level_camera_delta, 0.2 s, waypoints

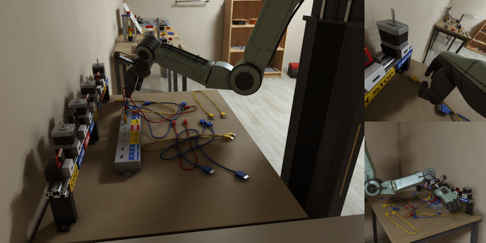R -230 408 1101, -33 94 -5, -15 0 99, 8, tips 22 37 128, 24 75 131, 8 52 90, -13 48 80. Base. Camera 434, 0 43 90, 100 1 0

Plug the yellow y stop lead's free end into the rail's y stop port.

R500502501500502500499t500500500i500500500m500500500r500500500 B500500500
